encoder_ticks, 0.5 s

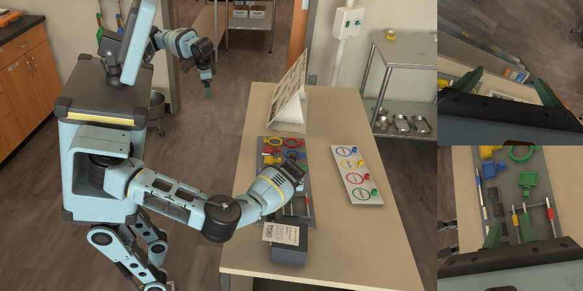R joints 86 31 -83 74 98 -61 139, 570 -101 75, 8 50 -86, 98 -19 -2, 38. L joints 138 79 -113 130 91 -102 52, 336 401 245, 8 22 -97, -6 97 21, 110. Torso joints 497. Base. Camera 255 -1007 992, 7 79 -60, 99 -10 -1
3032,2396,1099,2895,3162,1352,3625,38,3621,2945,764,3529,3085,890,2636,110,497,0,0,2048

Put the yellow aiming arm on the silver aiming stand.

3010,2389,1097,2879,3154,1370,3609,38,3619,2944,763,3528,3084,891,2636,110,498,0,0,2048
